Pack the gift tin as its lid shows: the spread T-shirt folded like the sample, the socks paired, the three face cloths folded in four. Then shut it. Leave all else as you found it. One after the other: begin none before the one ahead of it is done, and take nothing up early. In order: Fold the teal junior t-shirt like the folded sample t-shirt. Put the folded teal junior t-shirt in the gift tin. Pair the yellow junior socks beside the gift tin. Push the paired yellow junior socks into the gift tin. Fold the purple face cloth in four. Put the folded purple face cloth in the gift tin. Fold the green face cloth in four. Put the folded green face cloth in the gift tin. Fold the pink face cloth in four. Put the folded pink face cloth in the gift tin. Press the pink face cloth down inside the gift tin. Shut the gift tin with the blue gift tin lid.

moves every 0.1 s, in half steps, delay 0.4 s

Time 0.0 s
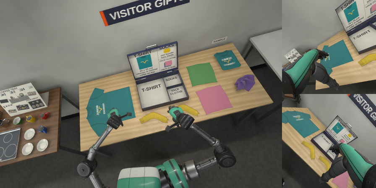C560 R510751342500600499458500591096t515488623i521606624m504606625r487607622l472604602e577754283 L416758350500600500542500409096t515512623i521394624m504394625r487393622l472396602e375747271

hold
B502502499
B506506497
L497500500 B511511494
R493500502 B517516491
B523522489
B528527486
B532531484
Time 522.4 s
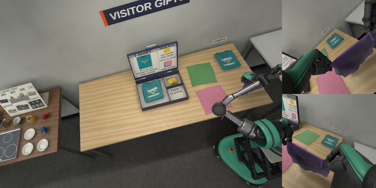C560 R708793435458590491471496596001t514537625i520553626m504553626r487547622l473549609e802804404 L660793424500600500508500400000t512457625i522446627m505446628r487453622l472451609e596788368

hold
hold
hold
hold
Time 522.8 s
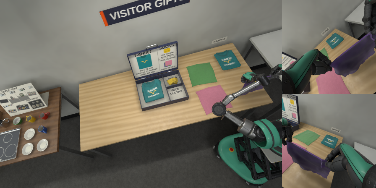C560 R708793435458590491471496596001t514537625i520553626m504553626r487547622l473549609e802804404 L660793424500600500508500400000t512457625i522446627m505446628r487453622l472451609e596788368

hold
hold
hold
hold
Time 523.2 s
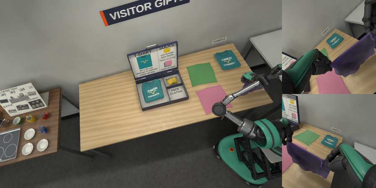C560 R708793435458590491471496596001t514537625i520553626m504553626r487547622l473549609e802804404 L660793424500600500508500400000t512457625i522446627m505446628r487453622l472451609e596788368

hold
hold
hold
hold
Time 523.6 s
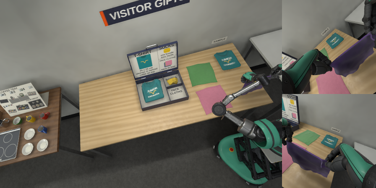C560 R708793435458590491471496596001t514537625i520553626m504553626r487547622l473549609e802804404 L660793424500600500508500400000t512457625i522446627m505446628r487453622l472451609e596788368

hold
hold
hold
hold
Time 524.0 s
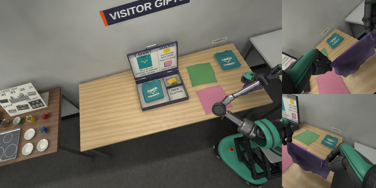C560 R708793435458590491471496596001t514537625i520553626m504553626r487547622l473549609e802804404 L660793424500600500508500400000t512457625i522446627m505446628r487453622l472451609e596788368

hold
hold
hold
hold
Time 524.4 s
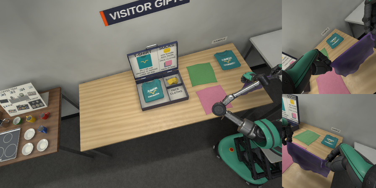C560 R708793435458590491471496596001t514537625i520553626m504553626r487547622l473549609e802804404 L660793424500600500508500400000t512457625i522446627m505446628r487453622l472451609e596788368

hold
hold
hold
hold
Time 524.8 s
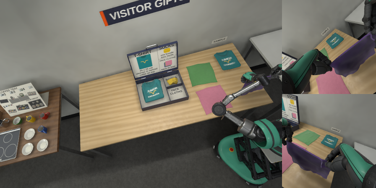C560 R708793435458590491471496596001t514537625i520553626m504553626r487547622l473549609e802804404 L660793424500600500508500400000t512457625i522446627m505446628r487453622l472451609e596788368

hold
hold
hold
hold
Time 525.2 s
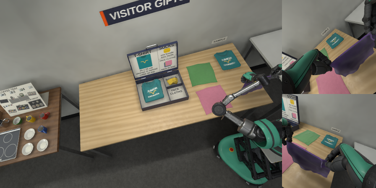C560 R708793435458590491471496596001t514537625i520553626m504553626r487547622l473549609e802804404 L660793424500600500508500400000t512457625i522446627m505446628r487453622l472451609e596788368

hold
hold
hold
hold
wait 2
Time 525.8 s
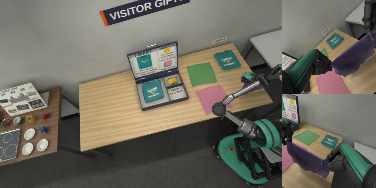C560 R708793435458590491471496596001t514537625i520553626m504553626r487547622l473549609e802804404 L660793424500600500508500400000t512457625i522446627m505446628r487453622l472451609e596788368

hold
hold
hold
hold
hold
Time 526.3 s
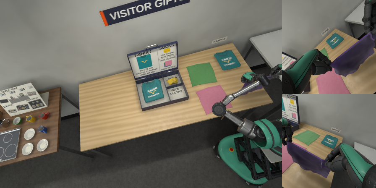C560 R708793435458590491471496596001t514537625i520553626m504553626r487547622l473549609e802804404 L660793424500600500508500400000t512457625i522446627m505446628r487453622l472451609e596788368

hold
hold
hold
hold
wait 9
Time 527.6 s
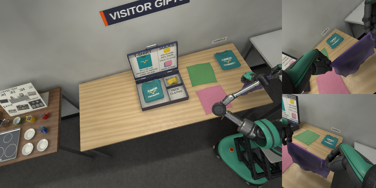C560 R708793435458590491471496596001t514537625i520553626m504553626r487547622l473549609e802804404 L660793424500600500508500400000t512457625i522446627m505446628r487453622l472451609e596788368

hold
R502506501 L498502499
R502516501501498498500 L497508500500502500500e492496491
R502526501 L496514502e487492484
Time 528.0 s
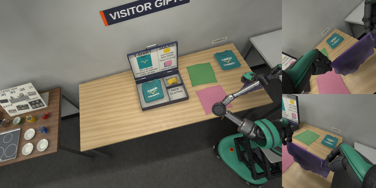C560 R708793435458590491471496596001t514537625i520553626m504553626r487547622l473549609e802804404 L660793424500600500508500400000t512457625i522446627m505446628r487453622l472451609e596788368

R502532504502496501500 L496518502e487496484
R502534507502496501500 L496522502500502500500
R501536508503496500500 L495526506
R498534514503496497500 L494528513500502500500
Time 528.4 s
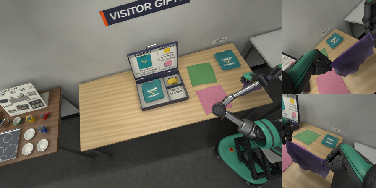C560 R708796435459591491470496595001t514537625i520553626m504553626r487547622l473549609e803806404 L660795425500600500507500400000t512457625i522446627m505446628r487453622l472451609e594787367

R498532522503496497500 L493528520500502500500
R495530527503498497500 L491528529500502500500
R495528535503498497500 L490528534501502498500
R494526539503496497500 L491526536501502498500
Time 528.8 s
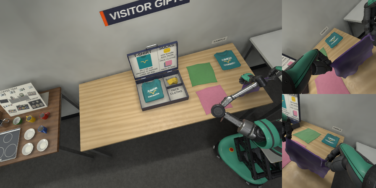C560 R708804437459591491467495594001t514537625i520553626m504553626r487547622l473549609e805809401 L659800426500600500506500400000t512457625i522446627m505446628r487453622l472451609e593789365

R494526539503498497500 L489526538500502500500
R494526539503498497500 L489528538500502500500
R493526536503498497500 L491528536
R493526536503498497500 L490528534501502498500
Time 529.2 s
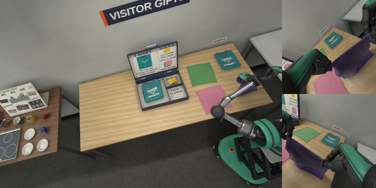C560 R706810444461592491464494593001t514537625i520553626m504553626r487547622l473549609e804811401 L657806433500600500504500400000t512457625i522446627m505446628r487453622l472451609e593792366

R495528535503498497500 L492528532
R496528533503498497500 L490528531
R494528532503496497500 L492528532502502501500
R496530533503496497500 L492528532
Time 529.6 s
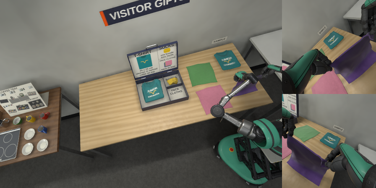C560 R704816451463593492463494592001t514537625i520553626m504553626r487547622l473549609e801814403 L656812441500600500502500400000t512457625i522446627m505446628r487453622l472451609e594795367

R496530533503498497500 L492528532
R496528533503498497500 L492528532
R494528532503498497500 L490528531500502500500
R495528535503498497500 L490528531
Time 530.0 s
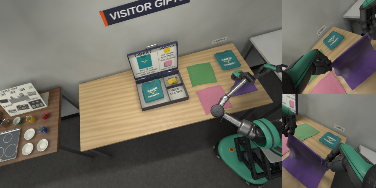C560 R703822458466594492460493591001t514537625i520554626m504553626r487547622l473549609e798816404 L654818447500600500501500400000t512457625i522446627m505446628r487453622l472451609e595798368

R496528533503498497500 L492528532
R497524529503498497500 L493524528501500498500
R498522524 L492520522
R499514517501500498500 L494514516
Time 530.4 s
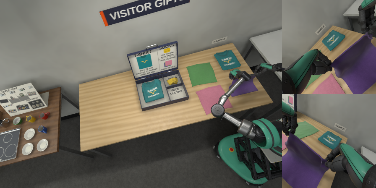C560 R701828465468594493458493591001t514537625i520554626m504553626r487547622l473549609e795818405 L653825454500600499500499400000t512457625i522446627m505446628r487453622l472451609e597800370

R500510513 L495510512
R501504508501500498500 L498504506
L497500503500502500500
L497498500
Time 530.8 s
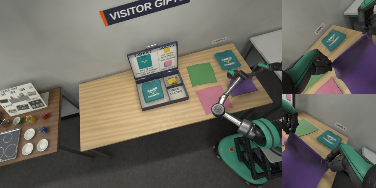C560 R700833469469595493457493590001t514538625i520554626m504553626r487547622l473549609e793819406 L652829459500600500500500400000t512457625i522446627m505446628r487453622l472451609e599802371

hold
hold
hold
R503500497503498500500 L498500493503498500500
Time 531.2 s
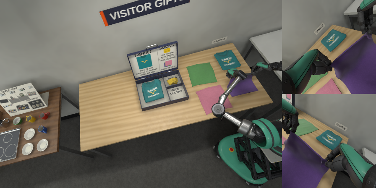C560 R700833470470595493457493590001t514538625i520554626m504553626r487547622l473549609e792819406 L652830460500600500499500400000t512457625i522446627m505446628r487453622l472451609e599803371

R505500491 L497502487506498499500
R504502485506496499500 L498502480508500499500
R503504481510496498500e520498488 L501504474511500499500
R504508477511494499500 L502508470513500500500
R505508475511494499500 L501510467514500502500
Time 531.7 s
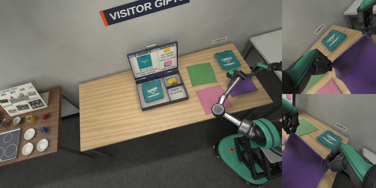C560 R700833470469595494456491589001t514538625i520554626m504553626r487547622l473549609e793819406 L652830459500600502499502400000t512457625i522446627m505446628r487453622l472451609e598803370

R505510475510494498500 L501512467516500500500
R505512475510494498500 L500512469514500499500
R503514474511494499500 L500514469514500499500
R505516475510492498500 L500516469514498499500
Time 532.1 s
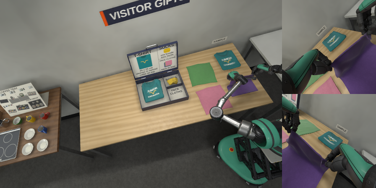C560 R700835465470595500452485587001t514538625i520554626m504553626r487547622l473549609e797820403 L652832453500599511499511401000t512457625i522446627m505447627r487453622l472451609e594805364

R504518477510492498500 L500518469516498500500
R504520477510492498500 L500522469516498500500
R503522474510492498500 L500524469514498499500
R505522475510490498500 L500524469514498499500
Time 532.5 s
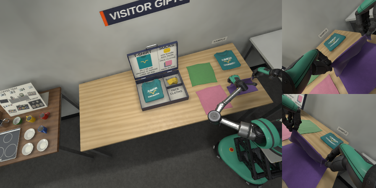C560 R701838460471596505448479583001t515538625i520554626m504553626r487547622l473549609e801821399 L653835447500598521499521402000t512457625i522446627m505447627r487453622l472451609e589808357

R504524477508490499500 L500524472516498500500
R504524480508492499500 L499526473516498500500
R504524480510492498500 L499526473516500500500
R504524480510490498500 L498526475516500500500
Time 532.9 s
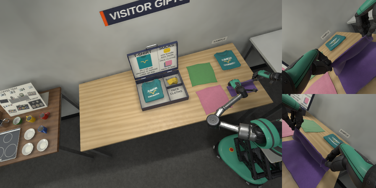C560 R701842455471595510443474578001t515538625i520555627m504553626r487547622l473549609e805822395 L653840441500595532501532405000t512457625i522446627m505447627r487453622l472451609e587811350

R504524480510490498500 L499526476516500500500
R504524483508492499500 L501526477514500499500e495506472
R503522487507492498500 L500524482513500500500e495504478
R503518490507492498500 L500520484511500499500
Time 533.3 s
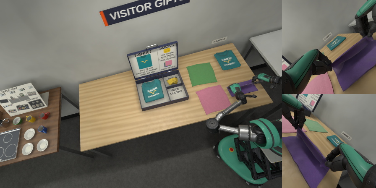C560 R701847450471595515438470572000t515539625i520555627m504553626r487547622l473549609e808823392 L653845436499591542501542409000t512457625i522446627m505447627r487453622l472451609e585814343

R504514493506494499500 L499516486508500499500
R504510495 L498510490506500499500
R503506497
R503502500501500498500
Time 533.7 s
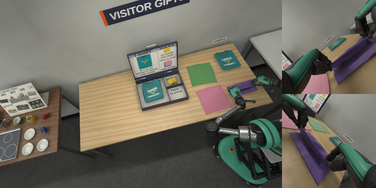C560 R701852447471594518433466566000t515539625i520555627m504553626r487547622l473549609e811823389 L654850433500586550501550414000t512457625i522446627m505447627r487453622l472451609e584815338

hold
hold
R504500501 L498500496503498500500
R504500498501498498500 L499500494
